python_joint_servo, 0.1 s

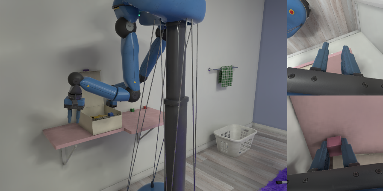R joints -2 25 48 11 -71 -81, 572 -158 27, 4 19 -98, -98 18 0, 29. L joints 60 -10 126 10 -110 -106, 263 456 211, 19 0 -98, 75 64 15, 30. Torso joints 824. Base. Camera -609 1116 556, 53 -82 -21, -84 -54 -1
right.servo_j([-0.034, 0.441, 0.834, 0.196, -1.235, -1.420])
right.gripper.move(0.029)
left.servo_j([1.053, -0.169, 2.195, 0.182, -1.922, -1.855])
left.gripper.move(0.030)
torso.move(0.824)
base.move(0.000, 0.000, 0.000)

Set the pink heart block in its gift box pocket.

right.servo_j([-0.030, 0.414, 0.916, 0.193, -1.289, -1.414])
right.gripper.move(0.019)
